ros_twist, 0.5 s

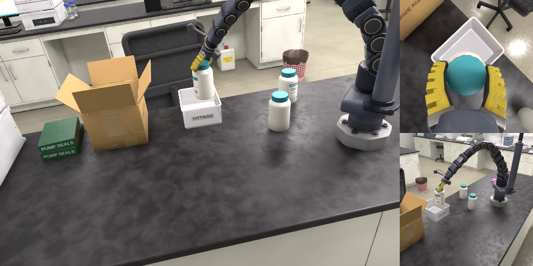R 548 128 235, 57 -6 -82, -11 -99 0, 52. Camera -95 979 644, 53 -65 -55, -81 -57 -11

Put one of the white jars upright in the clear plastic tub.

twist: {linear: {x: -0.007, y: 0.000, z: -0.066}, angular: {x: 0.00, y: 0.00, z: 0.00}}
gripper: {position: 0.043}
